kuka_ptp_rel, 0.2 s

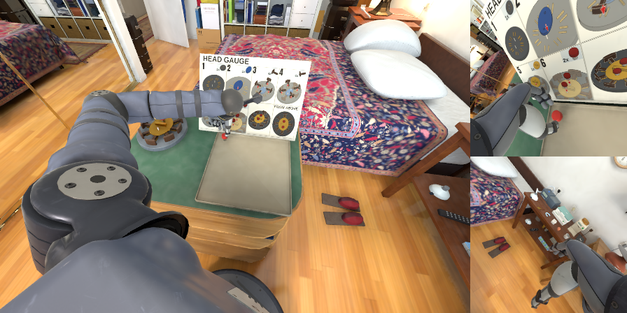R joints 113 43 -93 108 -107 103 -83, 539 -212 294, -1 0 -100, 80 -60 0, 96, tips 15 -12 123, 21 106 124, 4 106 125, -13 107 122, -28 104 102. L joints 60 69 -70 109 41 -95 104, 502 435 60, 0 0 -100, -42 -91 0, 34, tips 15 -22 124, 24 -71 125, 6 -71 125, -10 -40 66, -21 -39 59. Torso joints 598. Base. Camera 109 49 554, 49 41 -77, 64 -77 0

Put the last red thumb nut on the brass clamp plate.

L: PTP_REL {A1 -0.96, A2 -0.32, A3 -0.35, A4 -0.57, A5 -0.76, A6 0.97, A7 0.53}
L: GRIP(33.7)
